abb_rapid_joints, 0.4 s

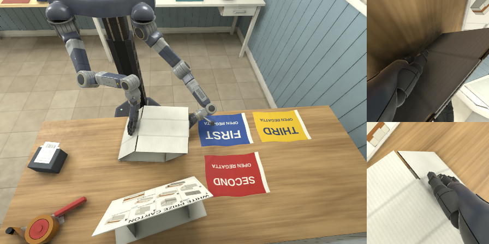R joints -27 64 -42 53 21 -91 136, 546 207 934, 18 64 -75, 40 -74 -54, 31, tips 55 104 74, 27 144 97, 5 156 97, -18 145 97, -40 123 85. L joints 54 54 -52 21 122 -98 52, 546 360 911, 23 -86 46, -38 36 85, 28, tips 55 -104 74, 26 -139 102, 5 -153 102, -18 -145 97, -40 -124 84. Torso joints 576. Base. Camera 1059 351 1745, -54 6 -84, 6 100 3
T_ROB_R: MoveAbsJ [-27.5,64.0,-41.9,52.7,21.0,-90.7,136.1], vmax, fine, tool0;
T_ROB_R: g_MoveTo 31.1;
T_ROB_R: Set_thumb [55.3,103.7,74.3];
T_ROB_R: Set_index [26.8,143.6,96.6];
T_ROB_R: Set_middle [4.7,155.9,96.8];
T_ROB_R: Set_ring [-18.1,144.9,96.7];
T_ROB_R: Set_little [-39.7,122.9,85.2];
T_ROB_L: MoveAbsJ [54.5,54.1,-52.5,20.8,121.5,-98.0,51.6], vmax, fine, tool0;
T_ROB_L: g_MoveTo 27.6;
T_ROB_L: Set_thumb [55.3,-103.8,74.2];
T_ROB_L: Set_index [26.4,-139.4,101.9];
T_ROB_L: Set_middle [4.5,-153.2,101.9];
T_ROB_L: Set_ring [-17.5,-145.1,97.2];
T_ROB_L: Set_little [-40.1,-124.2,83.9];
Set_torso [575.8];
Set_base [0.0,0.0,0.0];

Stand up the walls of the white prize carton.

T_ROB_R: MoveAbsJ [-29.2,67.8,-39.2,51.3,23.6,-89.7,137.1], vmax, fine, tool0;
T_ROB_R: g_MoveTo 29.8;
T_ROB_R: Set_thumb [56.0,103.5,74.5];
T_ROB_R: Set_index [26.9,143.0,97.3];
T_ROB_R: Set_middle [4.7,153.3,101.9];
T_ROB_R: Set_ring [-17.1,144.2,98.4];
T_ROB_R: Set_little [-39.8,122.2,85.0];
T_ROB_L: MoveAbsJ [54.6,54.0,-52.5,21.0,121.6,-98.0,51.8], vmax, fine, tool0;
T_ROB_L: g_MoveTo 28.6;
T_ROB_L: Set_index [26.5,-143.9,96.0];
T_ROB_L: Set_middle [4.5,-153.0,101.6];
T_ROB_L: Set_ring [-17.3,-143.9,98.6];
T_ROB_L: Set_little [-40.3,-123.8,83.9];
Set_base [0.0,0.1,0.0];
